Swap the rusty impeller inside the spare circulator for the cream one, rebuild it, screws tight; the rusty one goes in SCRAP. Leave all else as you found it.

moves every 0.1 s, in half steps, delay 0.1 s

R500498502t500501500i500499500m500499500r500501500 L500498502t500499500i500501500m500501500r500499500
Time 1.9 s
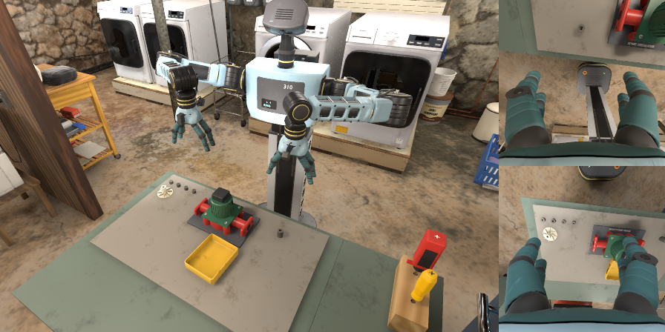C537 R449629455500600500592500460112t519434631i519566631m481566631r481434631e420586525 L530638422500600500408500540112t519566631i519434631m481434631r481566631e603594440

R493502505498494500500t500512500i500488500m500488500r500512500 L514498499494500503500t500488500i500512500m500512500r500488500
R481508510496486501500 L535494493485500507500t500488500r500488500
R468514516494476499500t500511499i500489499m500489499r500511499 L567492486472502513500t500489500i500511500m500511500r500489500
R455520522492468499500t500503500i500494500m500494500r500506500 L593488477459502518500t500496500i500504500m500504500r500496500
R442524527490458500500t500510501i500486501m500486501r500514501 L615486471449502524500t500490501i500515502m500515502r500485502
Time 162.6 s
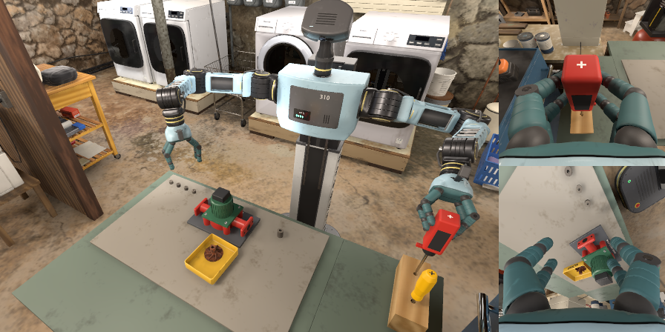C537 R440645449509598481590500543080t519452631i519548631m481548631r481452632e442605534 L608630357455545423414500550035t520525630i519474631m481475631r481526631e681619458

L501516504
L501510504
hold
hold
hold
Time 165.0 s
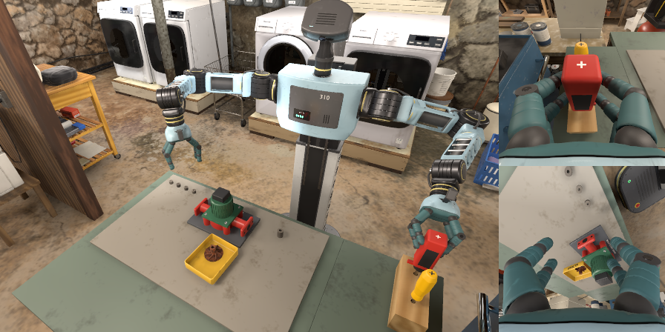C537 R440645449509598481590500543080t519452631i519548631m481548631r481452632e442605534 L608647357455545423414500550036t519525630i519473631m481474631r481526631e682620459

L509468517t500504500i500496500m500497500r500504500
L515442526t500510500i500490500m500491500r500510500
L521420537t500524500i500478499m500477499r500523499
L522404541t500523501i500478500m500477500r500523500e503510530
L519394537t499515500e501508518
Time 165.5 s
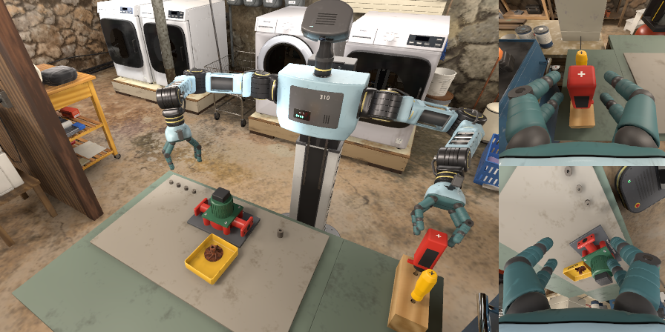C537 R440645449509598481590500543080t519452631i519548631m481548631r481452632e442605534 L611637361455545423414500550070t519544631i519458631m481458631r481542631e682621463

L516398532t499505500r500507500e499508506
L513412524
L510436519i500499500m500499500
hold
L503482506
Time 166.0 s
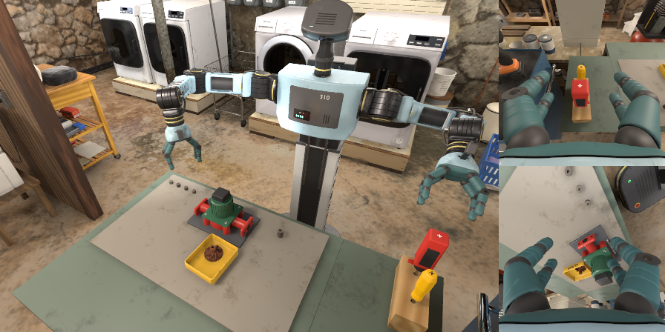C537 R440645449509598481590500543080t519452631i519548631m481548631r481452632e442605534 L614620366455545423414500550090t518553631i519447631m481447631r481553631e683622466

hold
hold
hold
hold
hold
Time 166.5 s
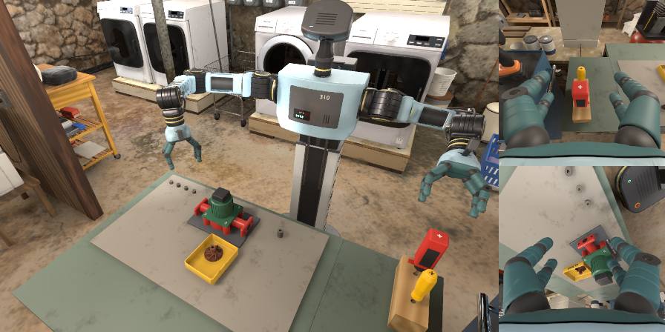C537 R440645449509598481590500543080t519452631i519548631m481548631r481452632e442605534 L614618367455545423414500550090t518553631i519447631m481447631r481553631e683622465

hold
hold
hold
hold
hold
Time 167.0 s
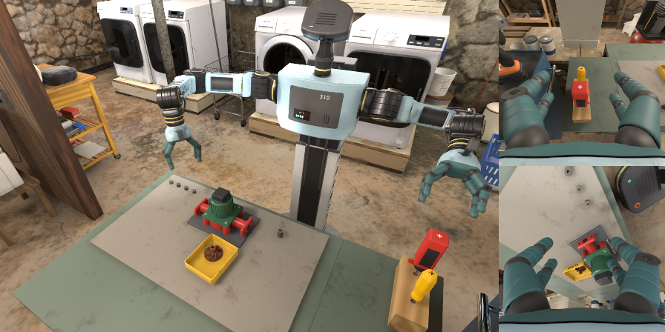C537 R440645449509598481590500543080t519452631i519548631m481548631r481452632e442605534 L614618367455545423414500550090t518553631i519447631m481447631r481553631e683622465

done
